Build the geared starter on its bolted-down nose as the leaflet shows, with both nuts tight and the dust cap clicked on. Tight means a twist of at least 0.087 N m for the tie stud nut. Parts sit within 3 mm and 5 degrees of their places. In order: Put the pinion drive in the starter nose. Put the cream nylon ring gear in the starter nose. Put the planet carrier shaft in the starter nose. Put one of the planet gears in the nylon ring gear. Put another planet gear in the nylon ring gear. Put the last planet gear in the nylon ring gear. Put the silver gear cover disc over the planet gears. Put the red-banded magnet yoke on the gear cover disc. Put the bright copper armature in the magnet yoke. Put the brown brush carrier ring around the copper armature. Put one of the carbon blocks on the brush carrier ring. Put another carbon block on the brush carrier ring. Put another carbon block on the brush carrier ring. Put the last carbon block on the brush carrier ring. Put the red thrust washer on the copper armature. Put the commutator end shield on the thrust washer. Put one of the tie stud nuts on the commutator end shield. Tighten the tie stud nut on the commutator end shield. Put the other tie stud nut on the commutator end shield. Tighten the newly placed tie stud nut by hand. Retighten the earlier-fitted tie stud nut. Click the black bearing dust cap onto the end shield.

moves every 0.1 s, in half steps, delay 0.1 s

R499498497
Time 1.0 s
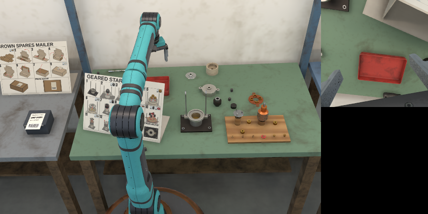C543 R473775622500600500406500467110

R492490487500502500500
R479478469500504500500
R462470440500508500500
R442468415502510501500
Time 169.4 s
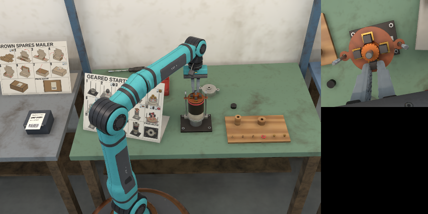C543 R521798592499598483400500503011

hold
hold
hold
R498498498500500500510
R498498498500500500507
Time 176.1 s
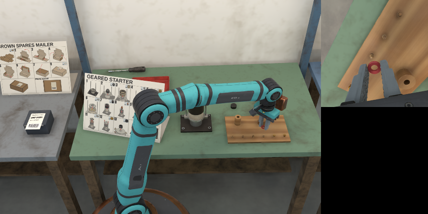C543 R599826557500600500431500573021

R398404535
R389412538
R385418540
R382424540
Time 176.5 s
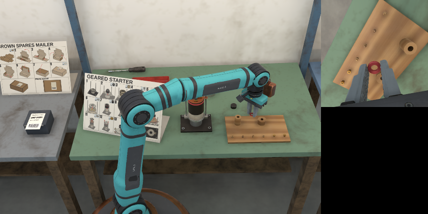C543 R581808563501600500431501573021

R381430541
R377434543
R377436543
R374438543
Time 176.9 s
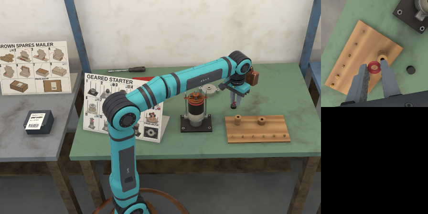C543 R561797571501600500431501573021

R372442544
R371448546
R370456545
R377468543
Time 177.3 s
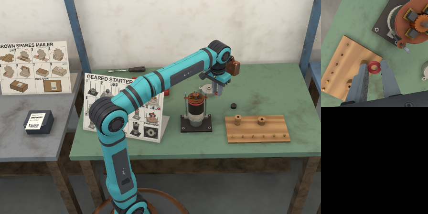C543 R543788578501600500431501573021

R386482538
R417504529
R448522517
R476524508
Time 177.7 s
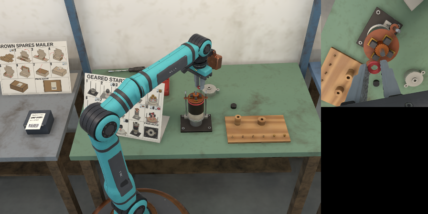C543 R523785585501600500431501572021

hold
hold
hold
hold
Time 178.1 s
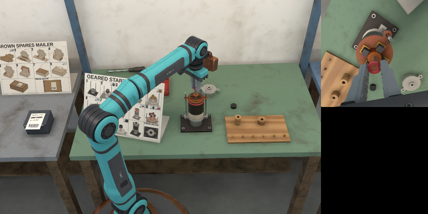C543 R521788586500600500431500573021

hold
R500502497
R500506497
R500510497
R497510497
R497512497
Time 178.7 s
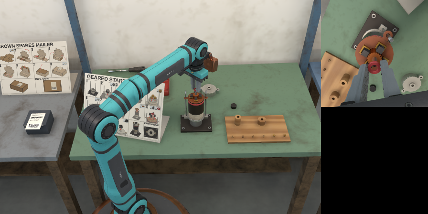C543 R521790585500600500431500573021

R497512497
R500512497
R500512497
R500512497
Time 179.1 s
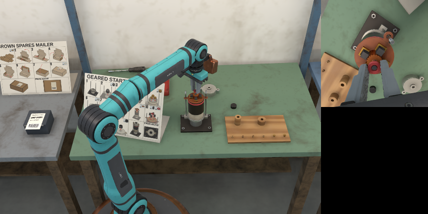C543 R521792585500600500431500573021

R499514499
R499512499
R499512499
R498512496
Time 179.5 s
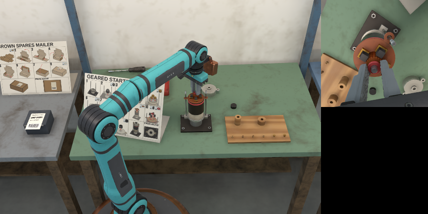C543 R521794586500600500431500573021

R498512496
R498510496
hold
hold
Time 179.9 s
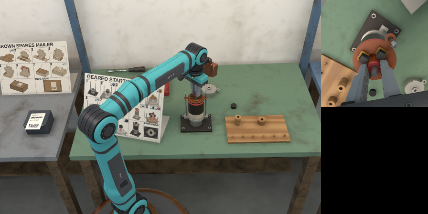C543 R521797585500600500431500573021

R499500499500500500540
R499500499500500500540
R499500499500500500540
R500496497500500500532
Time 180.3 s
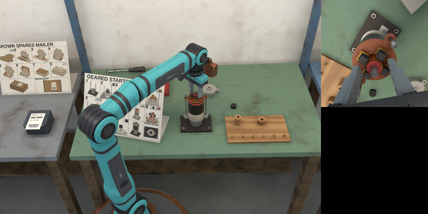C543 R521797586500600500431500573062

hold
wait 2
R497498497
R499496499
R500474503500502500500
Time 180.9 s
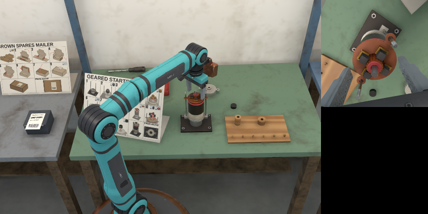C543 R521797585500600500431500573076

R503444508500506500500
R511430529500516500500
R520432554501528499500
R529458582500538500500
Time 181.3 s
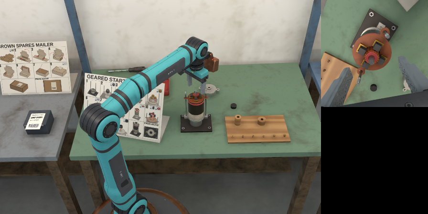C543 R523787590500600500437500578076

R534488597500544500500
R538516604500548500500
R539534607500550500500
R538548607500552500500
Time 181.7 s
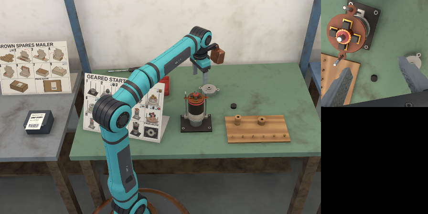C543 R529788607500600499460501591076

R538558607500550500500
R538570607503550499500
R539578606502550499500
R538586605502550498500
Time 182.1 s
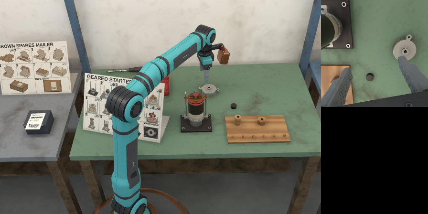C543 R536799625500600500488500599076

R536594601500548500500
R533602592500542500500
R530608581502538500500
R519602559502528500500
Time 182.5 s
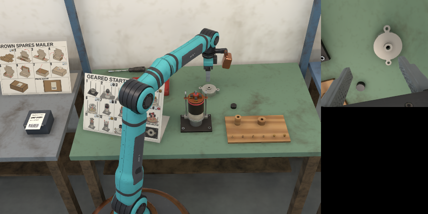C543 R541813639500600499511501599076

R511588537502518500500
R505556515
R503528504
R500508498
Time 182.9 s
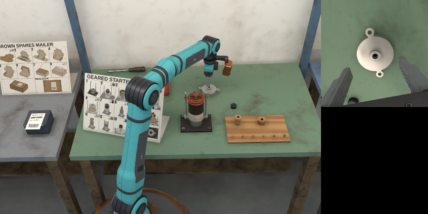C543 R543827646500600500521500598076

R500500498
hold
hold
R500508498500500500524
R500522498
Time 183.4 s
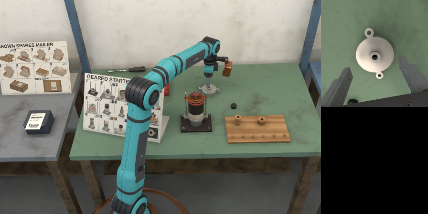C543 R543828646500600500521500598076

R500532498
R500536498
R498538498
R498544498
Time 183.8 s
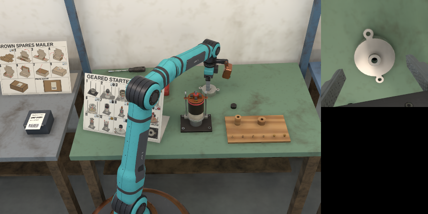C543 R544833646500600500521500598100

R498550498
R500554498
R499540496
hold
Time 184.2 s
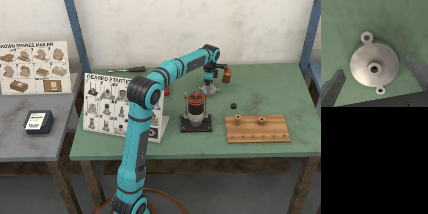C543 R543841646500600500521500598100

R499504496
hold
R500498498
hold
R498498498500502500460
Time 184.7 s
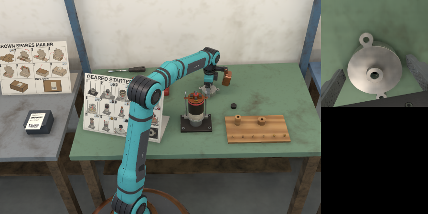C543 R544844646500600500521500598100

R498496498500502500460
R500496498500500500460
R500496498500500500490
R500496498500500500490
R500496498500500500490
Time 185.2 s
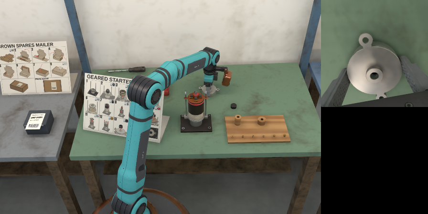C543 R543844646500600500522501598080

R500480498
R499452496
R495420487
R487394470502498500500
R481382451502496500500
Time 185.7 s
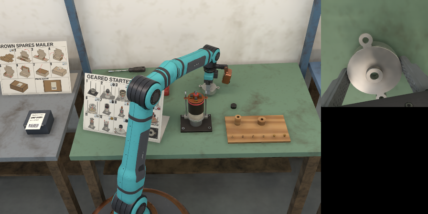C543 R543839646500600499522501598080

R476380436500494500500
R472384424500492500500
R469388419500492500500
R467392413500492500500
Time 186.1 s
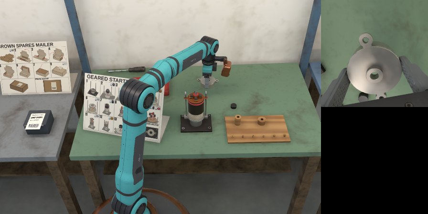C543 R540820637500600500519500598080

R467394408500492500500
R466398404498492500500
R465402402498492500500
R463406400500492500500
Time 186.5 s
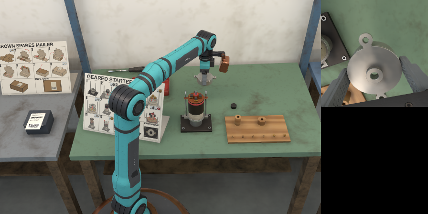C543 R535803622500600500514500599080

R462410398500490500500
R461414394500490500500
R458418392498490500500
R460432393498490500500
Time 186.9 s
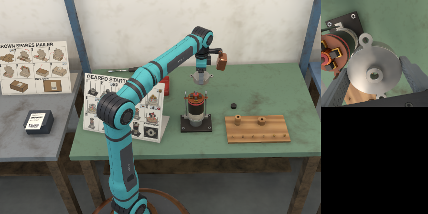C543 R529788606500600500509500600080

R462452399500492500500
R469486416500492500500
R479526443
R489554466
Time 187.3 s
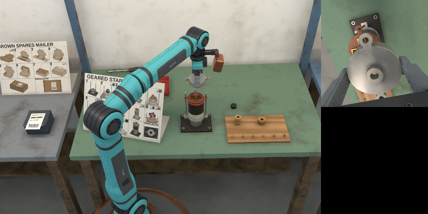C543 R523780589500600500504500600080

R494568486
R496556492
hold
hold
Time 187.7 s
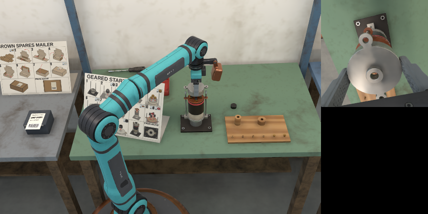C543 R521790586500600500503500600080

hold
hold
R500498498
R500500498
R498504498
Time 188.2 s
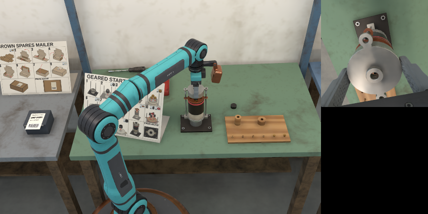C543 R521791585500600500503500600080

R498508498
R498510496
R498510496
R500510496
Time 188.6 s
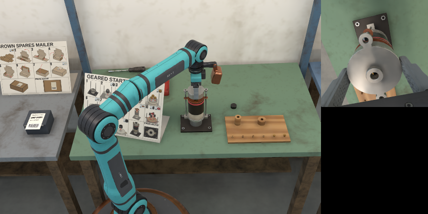C543 R521793585500600500503500600080

R500512498
R500512498
R498512498
R498512498
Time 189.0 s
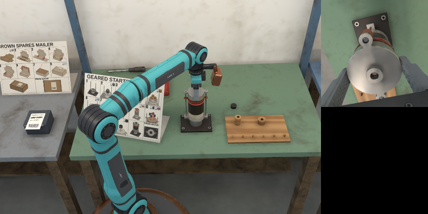C543 R521796585500600500503500600080

R498512498
hold
hold
hold
